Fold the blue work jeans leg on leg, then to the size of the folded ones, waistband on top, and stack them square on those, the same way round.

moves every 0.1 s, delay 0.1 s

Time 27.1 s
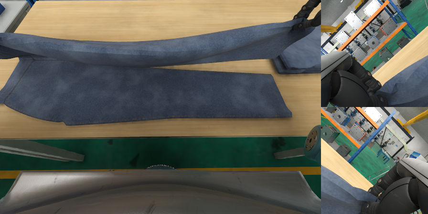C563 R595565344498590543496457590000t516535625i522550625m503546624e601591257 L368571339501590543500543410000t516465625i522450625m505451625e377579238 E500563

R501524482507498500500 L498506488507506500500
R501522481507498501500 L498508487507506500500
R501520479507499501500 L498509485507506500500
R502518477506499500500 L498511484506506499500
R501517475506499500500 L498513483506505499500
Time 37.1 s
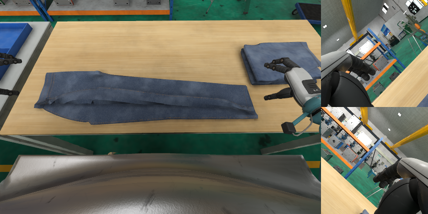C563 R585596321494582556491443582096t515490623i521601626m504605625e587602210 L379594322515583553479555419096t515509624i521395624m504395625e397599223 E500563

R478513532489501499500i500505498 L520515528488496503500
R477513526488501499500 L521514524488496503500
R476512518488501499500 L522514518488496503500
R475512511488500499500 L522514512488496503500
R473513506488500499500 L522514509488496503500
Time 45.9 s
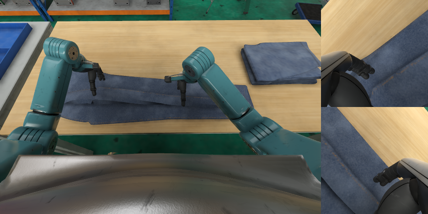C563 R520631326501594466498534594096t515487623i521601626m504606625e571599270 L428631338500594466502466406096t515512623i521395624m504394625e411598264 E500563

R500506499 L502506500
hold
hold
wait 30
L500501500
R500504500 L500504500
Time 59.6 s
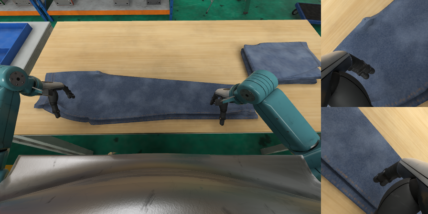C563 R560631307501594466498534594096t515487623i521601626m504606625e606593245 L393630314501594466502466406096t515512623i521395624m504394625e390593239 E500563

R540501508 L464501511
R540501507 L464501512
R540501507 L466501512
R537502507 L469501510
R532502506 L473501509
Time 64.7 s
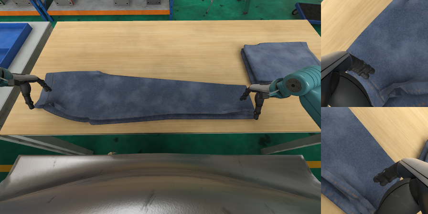C563 R591633313501594466498534594096t515487623i521601626m504606625e618582239 L367632322500594466502466406096t515512623i521395624m504394625e384586248 E500563

R503511494 L503511497
R503510493 L503510495
R502509492 L503509494
R501506492 L503507493
R501504491 L503505491
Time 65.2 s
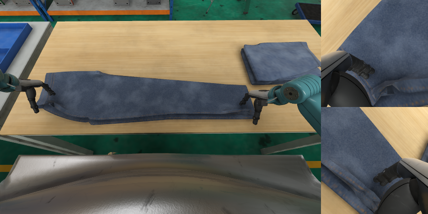C563 R592638309501594466498534594096t515487623i521601626m504606625e618582234 L368637320500594466502466406096t515512623i521395624m504394625e385588245 E500563

R502503489 L503503488
R502502488 L503502487
R501501488 L502500487
R501500489 L502500487
R501499489 L502499487e502503488
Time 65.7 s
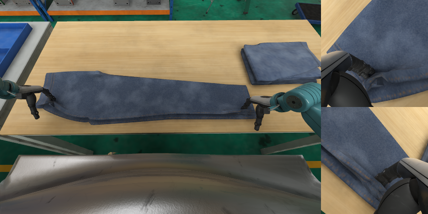C563 R593639303501594466498534594096t515487623i521601626m504606625e620579229 L369638313500594466503466406096t515512623i521395624m504394625e385589237 E500563

R502499489 L502498487
R502499489 L502497487
R502497489 L502497488
R501495489 L502495489
R501493490 L501493490
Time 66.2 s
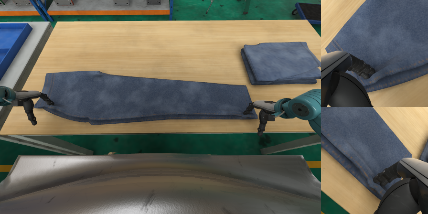C563 R594638297501594467498534594096t515487623i521601626m504606625e622576223 L371637306500594466502466406096t515512623i521395624m504394625e385590231 E500563

R501492493 L501491492
R501491496 L500491495
R500490499 L500490498
R500489499 L500490499
R500487499 L500489499
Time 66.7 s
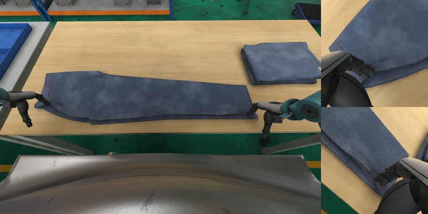C563 R595632295501594466498534594096t515487623i521601626m504606625e623573222 L371632304500594466502466406096t515512623i521395624m504394625e384589229 E500563

R500486500 L500488499
R500488500 L500490499
R500491500 L500492500
R500495500
L500498500
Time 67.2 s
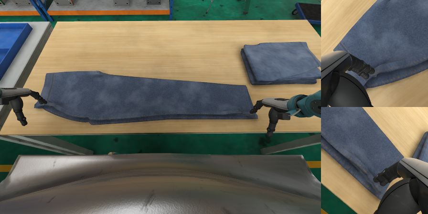C563 R595627295501594466498534594096t515487623i521601626m504606625e624571222 L371627303500594466502466406096t515512623i521395624m504394625e383588229 E500563

hold
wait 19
B501497500
B502490500
B504478501
B505467501
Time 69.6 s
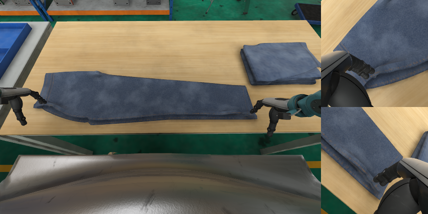C563 R595627295501594466498534594096t515487623i521601626m504606625e627571222 L371627304501594466502466406096t515512623i521395624m504394625e385588229 E500563

B507457501
B508449501
B509443502
B510439502
B510437502
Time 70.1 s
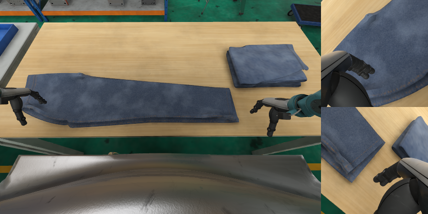C563 R595627295501594466498534594096t515487623i521601626m504606625e628571223 L371627303500594466502466406096t515512623i521395624m504394625e387588229 E500563

B510437502
B510440501
B509444501
B508450501
B507459501
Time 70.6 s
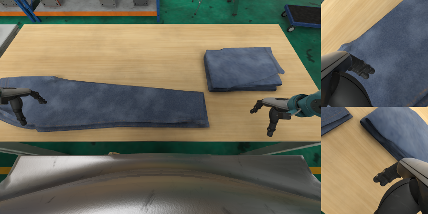C563 R594627295501594466498534594096t515487623i521601626m504606625e627571222 L371627303500594466503466406096t515512623i521395624m504394625e385588229 E500563

B505468501
B503479501
B501490501
hold
hold
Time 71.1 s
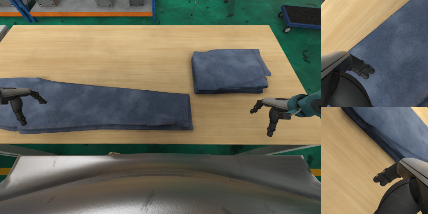C563 R594627295501594466498534594096t515487623i521601626m504606625e624571222 L371627303500594466503466406096t515512623i521395624m504394625e382588229 E500563

hold
hold
hold
hold
hold
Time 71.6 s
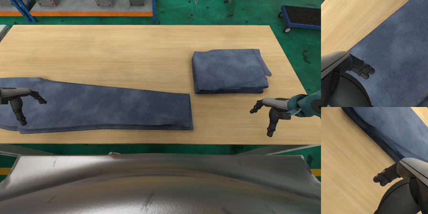C563 R595627295501594466498534594096t515487623i521601626m504606625e625571222 L371627303500594466502466406096t515512623i521395624m504394625e383588229 E500563

hold
hold
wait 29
R499500500500499500500t500505502i500498500m500494501 L505500502500501500500t500489502i500505501m500505500
R498500500501497500500t500510502i500492500m500489501 L512500504501503500500t500483502i500511501m500511500
R497500500501496501500t500512501i500492499m500488500 L518499505501505499500t500484501i500511500m500512500
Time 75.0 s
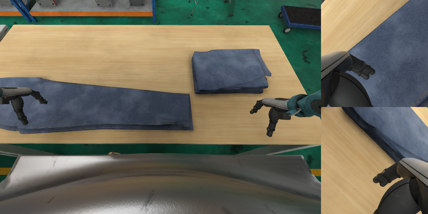C563 R594627295502594467496533594092t515491624i521597627m504601626e625571222 L373627304500594467501467406088t515503624i521401626m504399625e383588229 E500563

R496500500501495501500t500512500m500489499 L522499507501506499500t500488500i500508499m500512500
R494500500502494500500i500493499m500489500 L527499509502507499500t500489500i500508499m500512500
R492500500502493500500t500506499i500489500m500488500 L533499510502508499500t500493500i500512500m500512500
R491500500502492501500t500510500i500489500m500490500 L538499511502509499500t500495500i500502500m501500500
R490500500502491502500t500510500i500495500m500495500 L542499513502511499500t501486499i500505500m500501500
